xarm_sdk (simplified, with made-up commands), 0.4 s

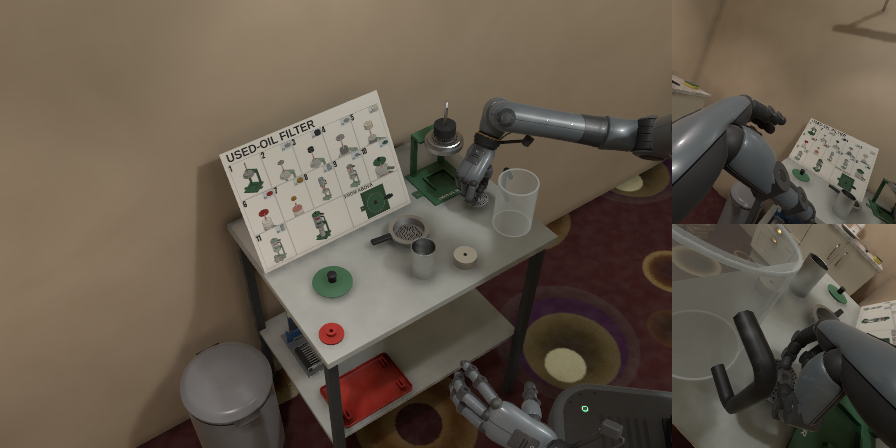R 484 -380 754, -4 1 -100, 57 82 -2, 6, tips 16 29 107, 25 60 109, 6 44 67, -13 40 59. L 455 296 991, 23 -92 -31, -92 -10 -38, 96, tips 17 13 122, 29 -106 123, 6 -107 125, -18 -107 121. Base. Camera 558 924 1978, 15 -69 -71, -99 -16 -6
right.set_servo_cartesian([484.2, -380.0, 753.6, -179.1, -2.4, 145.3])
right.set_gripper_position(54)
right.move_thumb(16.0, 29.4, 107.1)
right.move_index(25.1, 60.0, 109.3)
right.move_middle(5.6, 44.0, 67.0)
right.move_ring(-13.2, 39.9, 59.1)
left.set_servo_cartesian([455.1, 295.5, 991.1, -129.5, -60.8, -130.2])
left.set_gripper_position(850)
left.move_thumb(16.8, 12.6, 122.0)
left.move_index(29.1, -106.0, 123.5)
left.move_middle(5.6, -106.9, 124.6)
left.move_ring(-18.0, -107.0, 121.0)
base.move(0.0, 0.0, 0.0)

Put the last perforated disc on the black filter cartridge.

right.set_servo_cartesian([484.2, -379.8, 766.0, -179.1, -2.5, 145.3])
right.set_gripper_position(0)
right.move_thumb(18.2, 37.0, 104.5)
right.move_index(24.2, 51.6, 105.1)
right.move_middle(5.6, 44.5, 64.3)
right.move_ring(-13.3, 41.3, 57.3)
